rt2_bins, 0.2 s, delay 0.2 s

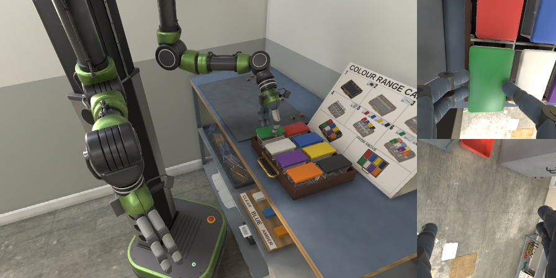R 294 -427 174, 46 -31 -83, 69 -47 56, 126, tips 0 -75 146, 12 74 147, -12 74 147. L 438 158 98, 8 -10 -99, 60 -79 13, 42, tips 0 29 145, 12 -30 146, -12 -29 146. Base. Camera 513 -628 643, -31 73 -60, 94 33 -9

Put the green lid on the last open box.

0 128 128 128 128 128 128 0 128 128 128 128 128 128 128 128 128 128 128 124 128 128 128 200 128 128 128 128 128 128 128 128 128 128 128 128
